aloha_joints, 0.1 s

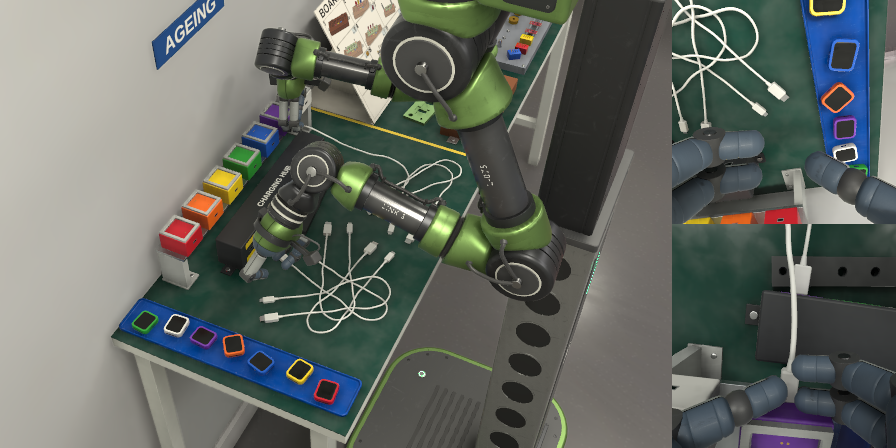R joints -18 10 90 -39 -103 -96, 500 -152 104, -8 1 -100, -24 97 3, 3, tips 0 -7 127, 12 13 132, -12 13 132. L joints 3 -32 139 -34 -82 -109, 312 285 174, 19 -6 -98, 29 96 0, 25, tips 0 22 130, 12 -21 131, -12 -21 131. Torso joints 777. Base. Camera -217 1102 1292, 31 -62 -72, -90 -44 0
[0.057, -0.561, 2.420, -0.589, -1.432, -1.900, 0.20, 0.000, 0.022, 0.130, 0.012, -0.021, 0.131, -0.012, -0.021, 0.131, -0.307, 0.170, 1.574, -0.680, -1.803, -1.679, 0.02, 0.000, -0.007, 0.127, 0.012, 0.013, 0.132, -0.012, 0.013, 0.132, 0.777, 0.000, 0.000, 0.000]

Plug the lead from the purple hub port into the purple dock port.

[0.057, -0.558, 2.417, -0.589, -1.433, -1.900, 0.20, 0.000, 0.022, 0.130, 0.012, -0.021, 0.131, -0.012, -0.021, 0.131, -0.312, 0.160, 1.603, -0.684, -1.809, -1.687, 0.00, 0.000, -0.005, 0.125, 0.012, 0.007, 0.129, -0.012, 0.007, 0.129, 0.777, 0.000, 0.000, 0.000]
